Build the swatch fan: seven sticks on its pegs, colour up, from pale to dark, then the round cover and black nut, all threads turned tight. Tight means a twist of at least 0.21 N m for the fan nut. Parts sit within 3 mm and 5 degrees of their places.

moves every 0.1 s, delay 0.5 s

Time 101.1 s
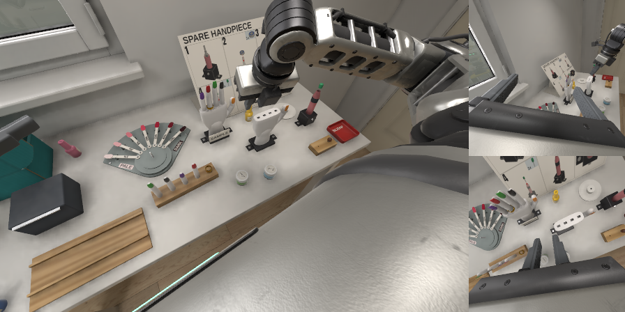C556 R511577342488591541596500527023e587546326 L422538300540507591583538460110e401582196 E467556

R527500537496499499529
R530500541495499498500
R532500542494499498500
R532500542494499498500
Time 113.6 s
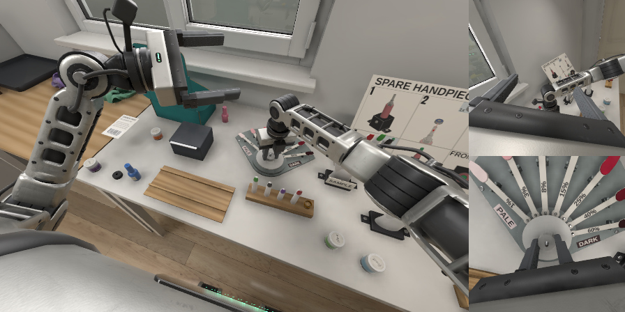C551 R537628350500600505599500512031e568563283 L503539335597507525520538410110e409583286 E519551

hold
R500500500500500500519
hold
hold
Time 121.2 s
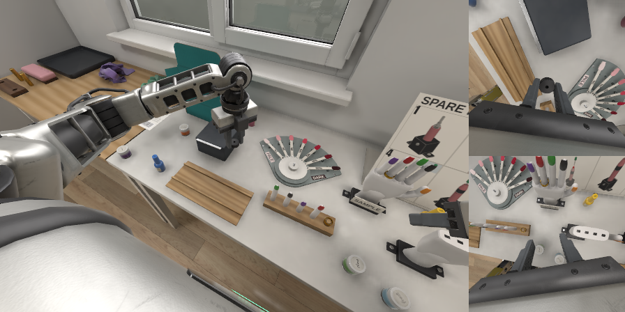C551 R589584282505593537599500487050e624544201 L504602347500600500579500561029e436560325 E526550

L555507497501476500500
L550517497501485499500
L542529498501493499500
L528536499500497499500e531509482
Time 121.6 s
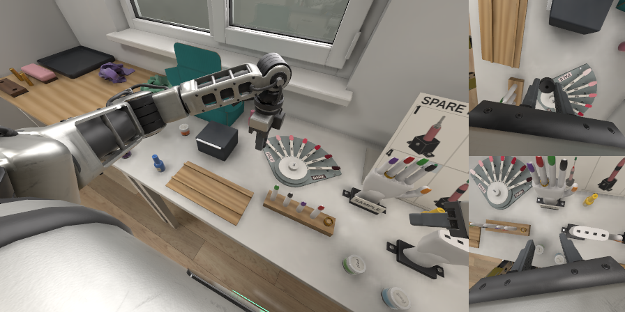C551 R589584282505593537599500487050e624544201 L525602346500600499533501594029e457560327 E526550

L513534500
L503525501
L499512501
hold
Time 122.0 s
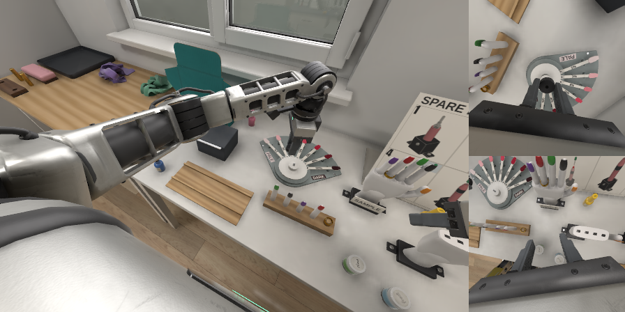C551 R589584282505593537599500487050e624544201 L545607345500600500509500600029e475559323 E526550

L500500500
hold
L500502500
L499504501
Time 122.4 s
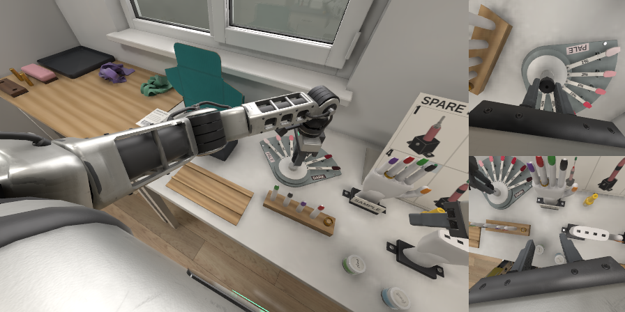C551 R589584282505593537599500487050e624544201 L550619345500600500507500600029e483562317 E526550

L499506501
L499505500
L500505500
L500504500
L500505500
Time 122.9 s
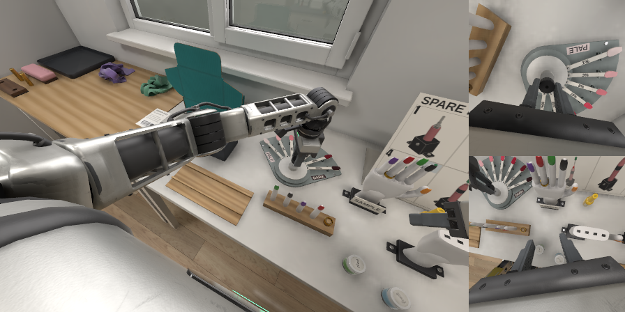C551 R589584282505593537599500487050e624544201 L550620345501600500508500600029e483562317 E526550

L500505500
L500505500
L500504500
L500503500
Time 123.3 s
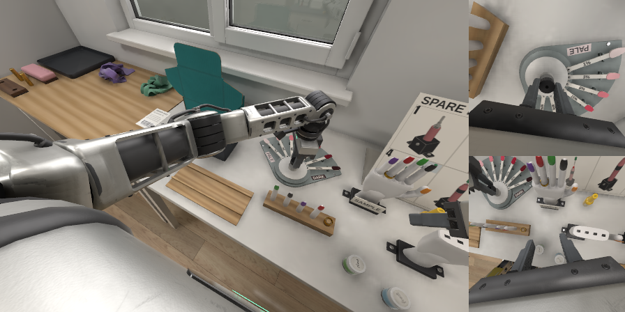C551 R589584282505593537599500487050e624544201 L550622345500600500508500600029e484563317 E526550

hold
hold
L499502500500524500500
L499502500500548500500
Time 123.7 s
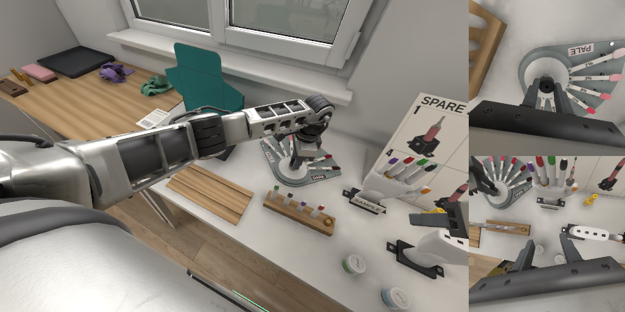C551 R589584282505593537599500487050e624544201 L550624345501600500508500600029e484564316 E526550

L499502500500558500500
L500502500500559500500
L500502500500559500500
L500502500501558500500
L500502500501559500500
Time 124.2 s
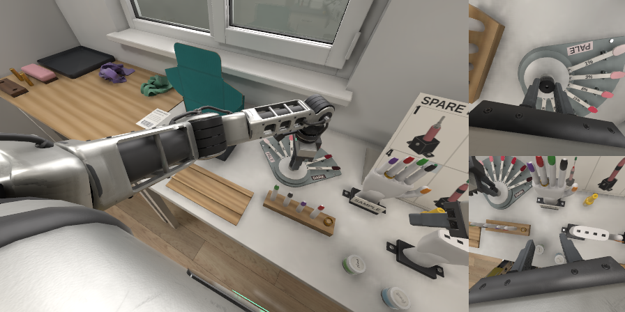C551 R589584282505593537599500487050e624544201 L550624345501600500521500598029e484563317 E526550

L500502500500559500500
L500502500500559500500
L500502500500559500500
L500502500500559500500
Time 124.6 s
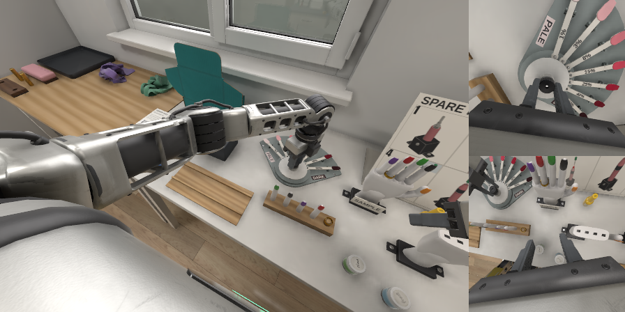C551 R589584282505593537599500487050e624544201 L550624345500600500592500538029e484560318 E526550

L500502500500559500500
L500502500500559500500
L500502500500559500500
L500502500500559500500
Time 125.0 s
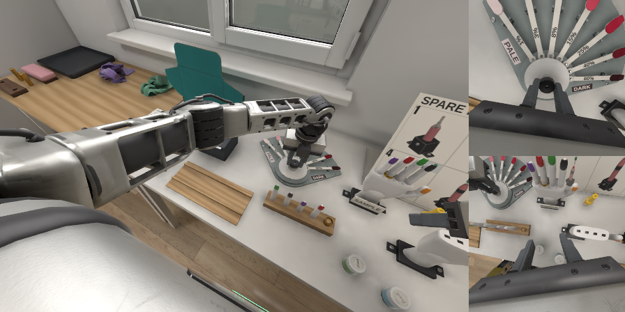C551 R589584282505593537599500487050e624544201 L550624345500600500589500454029e484558320 E526550

L501502500500559500500e500501499
L501501500500559500500
L500501500500559500500
L500501499500559500500
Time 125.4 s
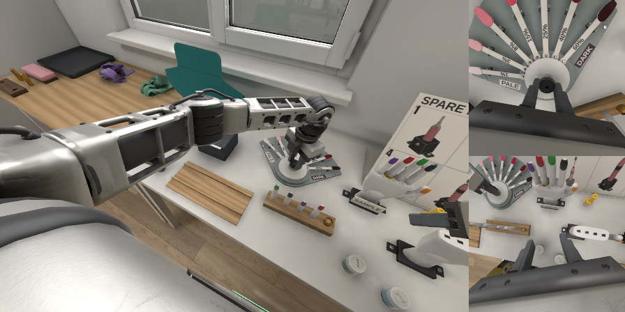C551 R589584282505593537599500487050e624544201 L550624345500600500533500406029e483557320 E526550

L500501499500558500500
L500501499500558500500
L500501499500558500500
L500501499500558500500
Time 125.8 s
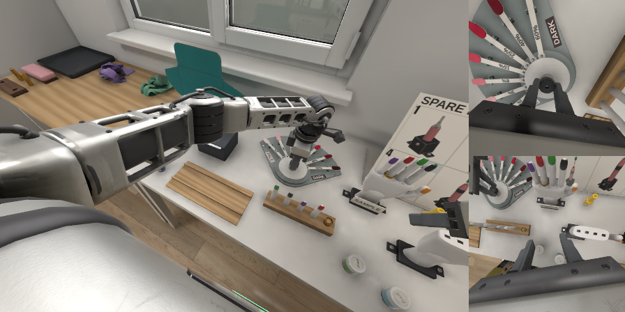C551 R589584282505593537599500487050e624544201 L550624345500600500449500414029e484556321 E526550

L500501499500559500500
L500501499500559500500
L500501499500554500500
L500501499500534500500
